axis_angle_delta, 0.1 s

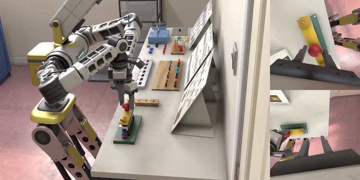R 369 -290 290, 0 0 -100, 17 -98 0, 39. L 340 -99 138, 1 0 -100, -83 55 -1, 53. Base. Camera 709 -1606 986, -19 87 -45, 98 19 -5

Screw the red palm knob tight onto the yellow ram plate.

right position: 0.0 0.0 0.0
left position: 0.0 0.0 0.0; rotation: -0.04 0.07 1.00 6.0
base: 0.0 0.0 0.0
